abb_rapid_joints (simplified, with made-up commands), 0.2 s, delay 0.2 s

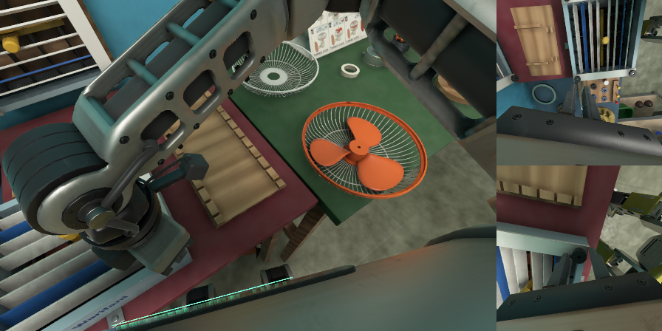R joints 102 -8 -103 115 -85 73 168, 212 85 93, 1 -1 -100, -73 -68 0, 37. L joints 112 77 -84 114 -73 113 -49, 340 349 277, 0 0 -100, -100 0 0, 13. Torso joints 359. Base. Head -13 57. Camera 108 -16 438, 52 -12 -84, -23 -97 0
T_ROB_R: MoveAbsJ [101.8,-8.4,-102.6,114.9,-85.2,72.6,168.3], v10, fine, tool0;
T_ROB_R: g_MoveTo 37.4;
T_ROB_L: MoveAbsJ [112.4,76.9,-83.9,114.3,-73.0,113.0,-49.0], v10, fine, tool0;
T_ROB_L: g_MoveTo 12.7;
Set_torso [359.1];
Set_base [0.0,0.0,0.0];
Set_head [-13.2,57.4];

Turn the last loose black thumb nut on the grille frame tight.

T_ROB_R: MoveAbsJ [101.0,-7.8,-102.6,115.1,-85.7,72.8,153.5], v20, fine, tool0;
